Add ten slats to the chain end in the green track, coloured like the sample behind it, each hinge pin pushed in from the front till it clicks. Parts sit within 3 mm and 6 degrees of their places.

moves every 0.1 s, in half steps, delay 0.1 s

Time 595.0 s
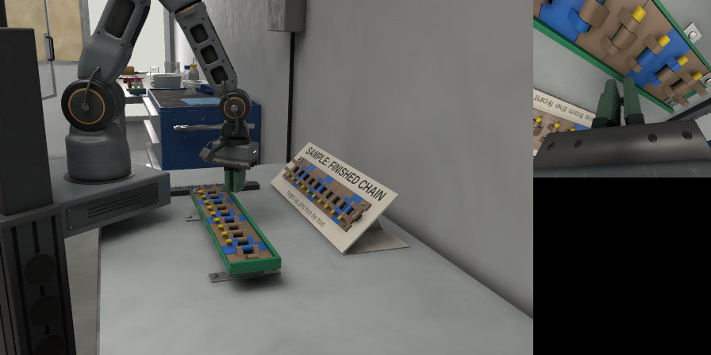C517 R482594524500600501410500543009e438473525

R469500391497536499500
R475500389497538499500
R477502388498538501500
R478502387498538501500
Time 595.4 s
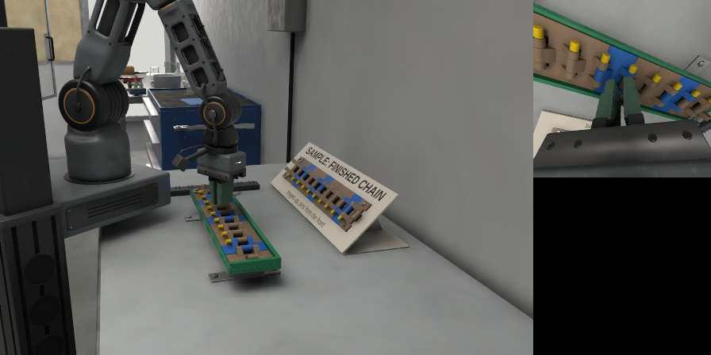C517 R475594501500600500425500566009e434472516

R478504387498538501500
R478506387498538501500
R480510386500538500500
R481514388500538500500
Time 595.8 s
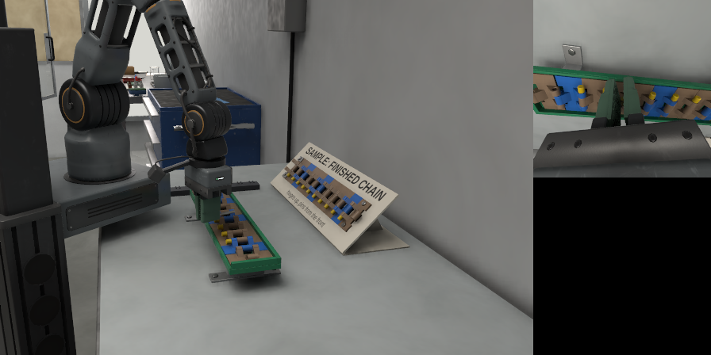C517 R471595478500600501446500584009e434473506

R484520393498536501500
R489524404498532501500
R499528433498522501500
R511528466497512499500
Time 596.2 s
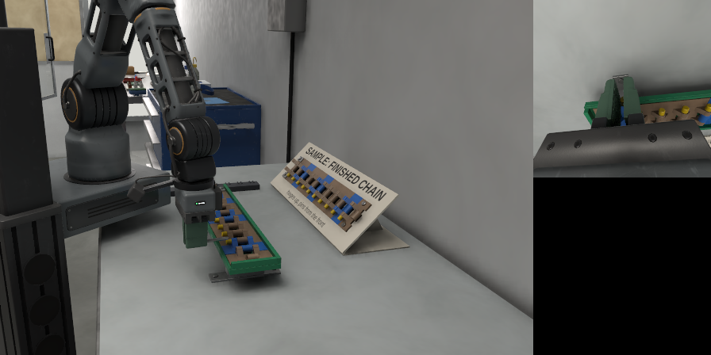C517 R468599457500600501468499595009e435479493

R515518490497506499500
R516506502
R514500503
R512500504
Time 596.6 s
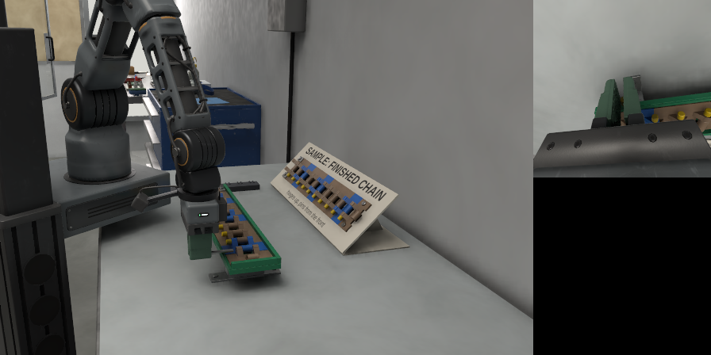C517 R471602455500600500472500596009e438482489

R511500502
R509500503
hold
hold
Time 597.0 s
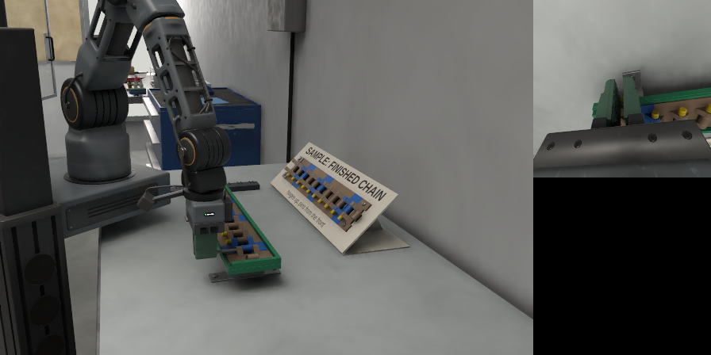C517 R473602455500600500472500596009e439483490

hold
R508500502
R517500503
R523500506
R526500507
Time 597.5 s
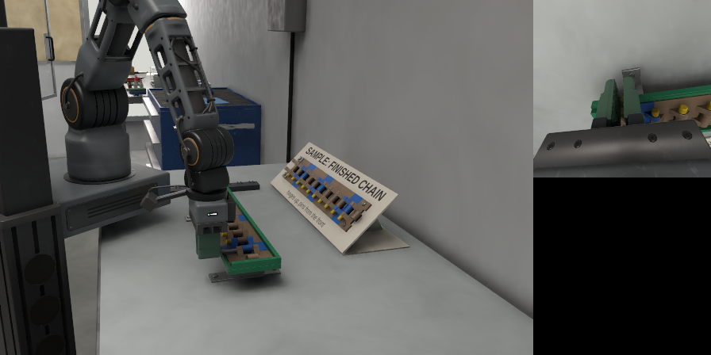C517 R475602456500600500472500596009e440483490

R532498508
R533500510
R533500510
R529500507
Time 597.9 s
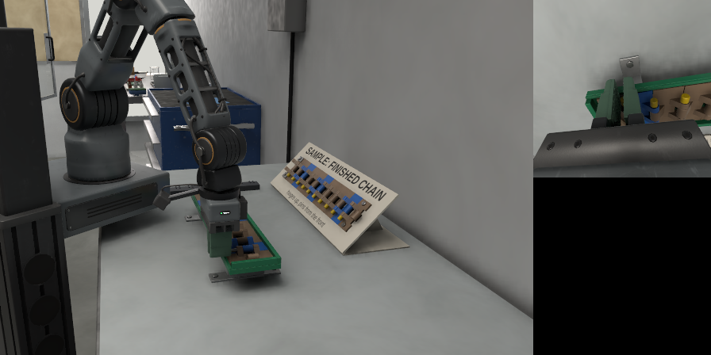C517 R480602457499600500472500596009e443484491

R519500504
hold
hold
R513500501
R507500500
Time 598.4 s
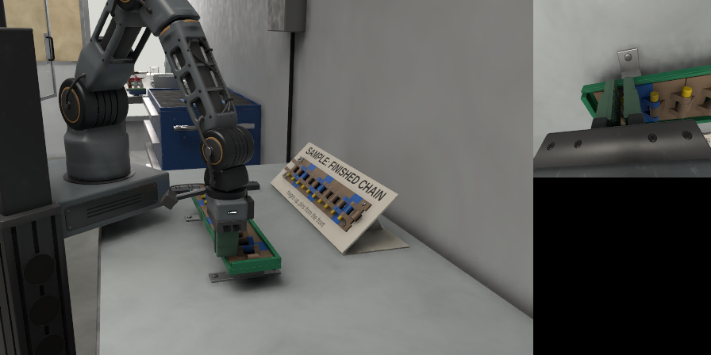C517 R482602458499600500472500596009e444485491

R502500499501498497510
R502500499501500497509
hold
R502500499
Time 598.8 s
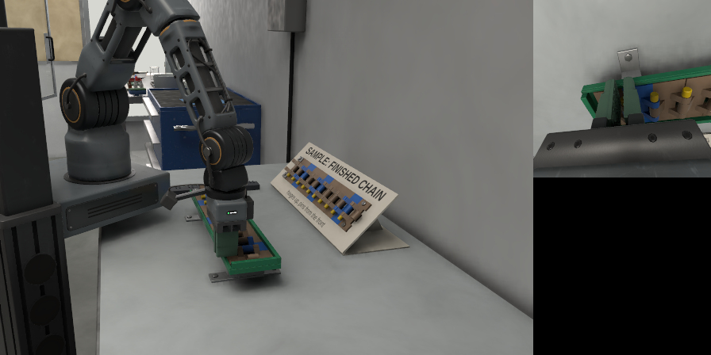C517 R482602458500600500472500596010e444485491

hold
hold
R500498500500500500515
R500488500
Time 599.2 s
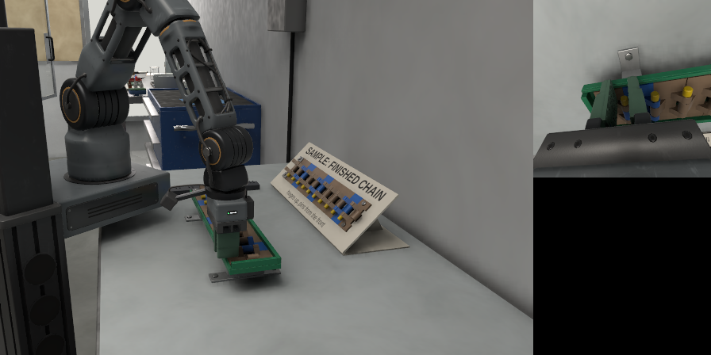C517 R482602458500600500472500596018e444485491

R500478500
R498482501
hold
hold
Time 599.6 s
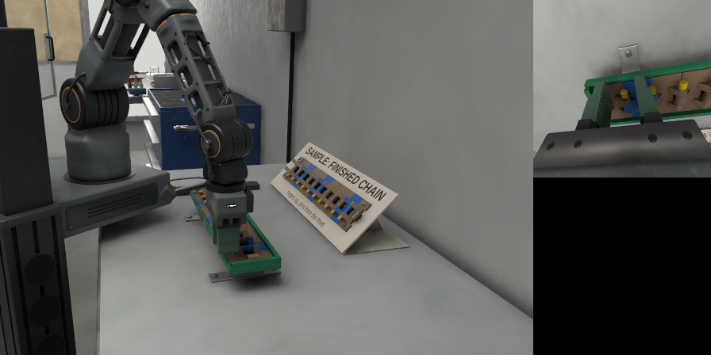C517 R482599458500600500472500596033e442483492

hold
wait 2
R500488500
R498474501500500500540
R487456509500500500540
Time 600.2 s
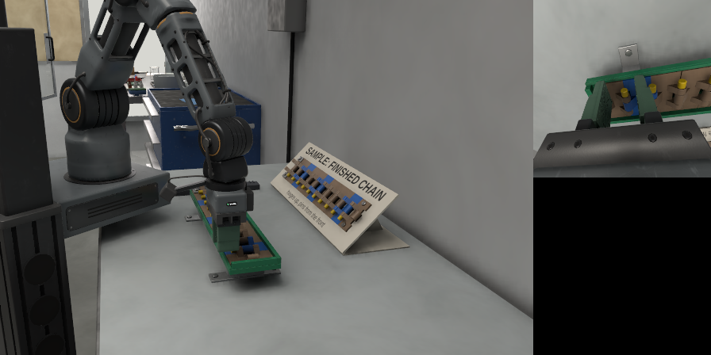C517 R482597458500600500472500596033e442483493

R473442518500500500540
R458420528500500500540
R448408534500500500540
R447410535500500500540
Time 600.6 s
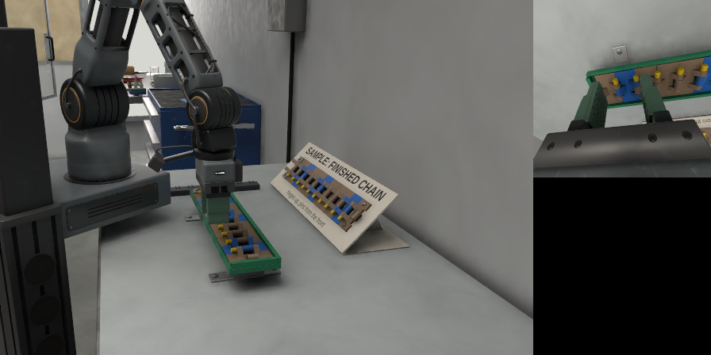C517 R475583462500600500472500596050e433475500

R452422532501500502540
R465442523
R477460515
R490478507
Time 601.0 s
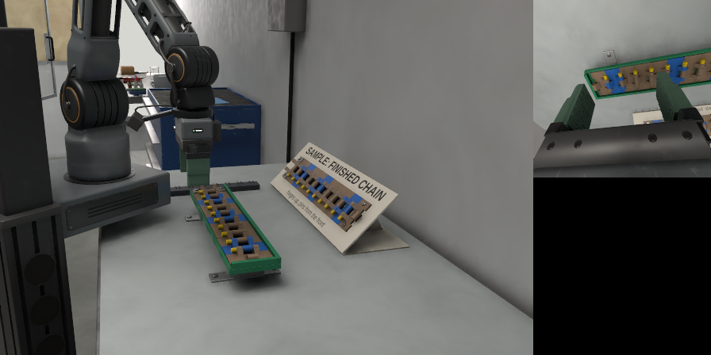C517 R466569468500600500472500596086e418468513

R497492502
hold
hold
hold
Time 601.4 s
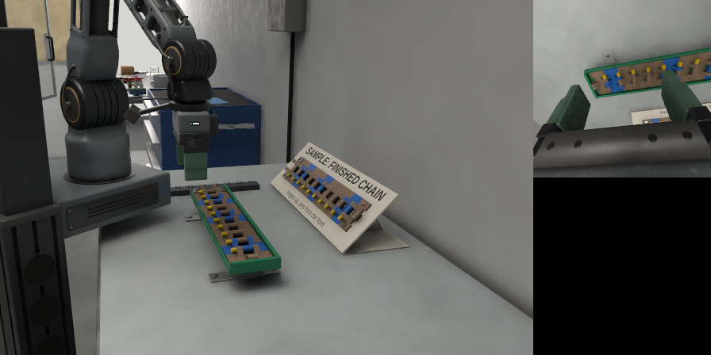C517 R466567469500600500472500596094e416467515

hold
hold
hold
hold
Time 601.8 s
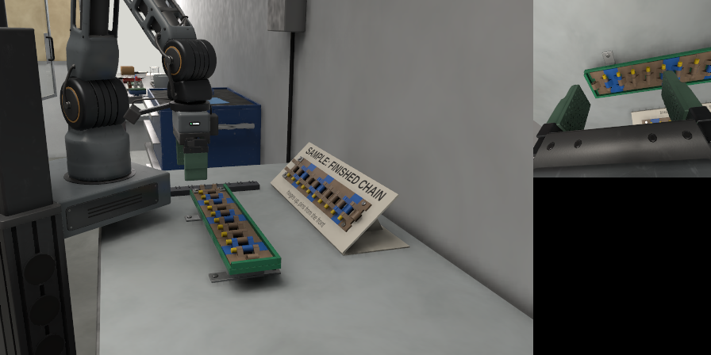C517 R466567469500600500472500596094e416467515

hold
hold
hold
hold
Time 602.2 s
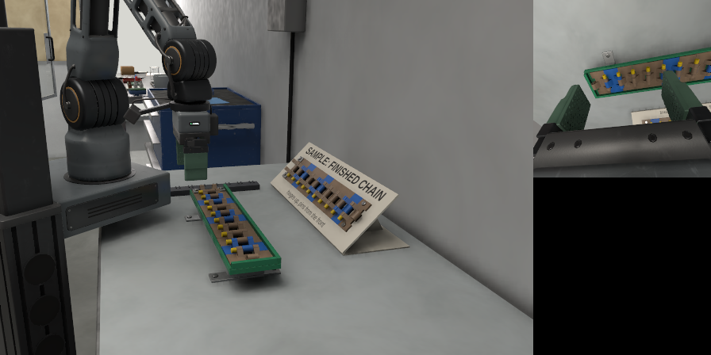C517 R466567469500600500472500596094e416467515

done
